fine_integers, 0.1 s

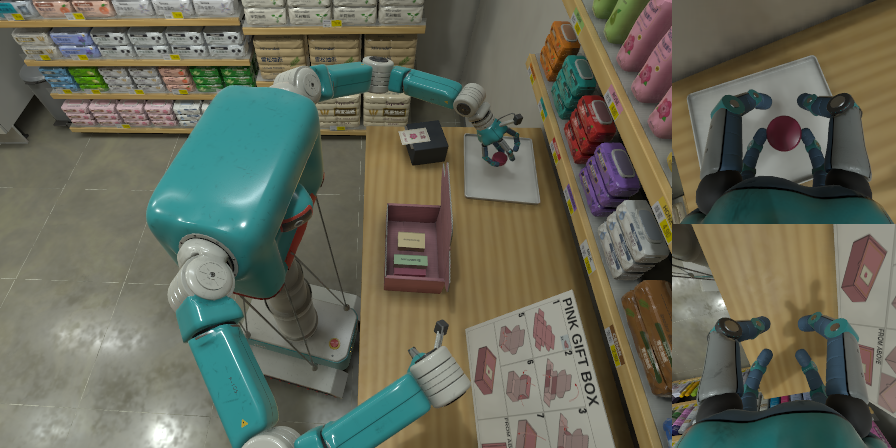R 472 -281 1032, 0 22 -98, 69 -70 -16, 44, tips 0 -29 123, 29 0 123, 0 29 123, -29 0 123. L 611 427 961, 68 -13 -72, 35 -81 48, 52, tips 0 28 122, 26 0 122, 0 -37 124, -37 0 124. Base. Camera 388 -497 1891, -19 51 -84, 96 27 -5
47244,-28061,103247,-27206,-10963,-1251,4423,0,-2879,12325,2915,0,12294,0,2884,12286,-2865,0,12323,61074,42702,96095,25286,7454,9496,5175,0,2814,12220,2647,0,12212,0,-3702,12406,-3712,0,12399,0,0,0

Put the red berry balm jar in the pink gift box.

47250,-28084,103241,-27211,-10964,-1271,4501,0,-2930,12289,2979,0,12326,0,2894,12281,-2952,0,12295,54947,42044,98240,25466,5292,8808,3806,0,3048,12284,3099,0,12309,0,-2602,12306,-2612,0,12299,7,1,-1
